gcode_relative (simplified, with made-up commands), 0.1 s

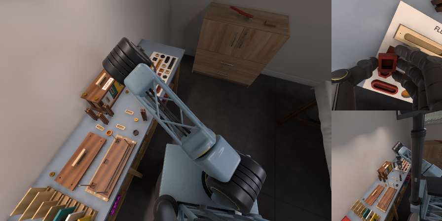R 687 485 850, 0 0 -100, 99 15 0, 34, tips 0 -28 175, 30 23 177, 0 29 178, -30 23 177. Base. Camera 5 213 1722, 48 7 -87, 14 -99 0

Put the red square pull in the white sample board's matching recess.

G91 G1 X3.8 Y0.1 Z-0.7 A0.0 B0.2 C-5.1 S19.0
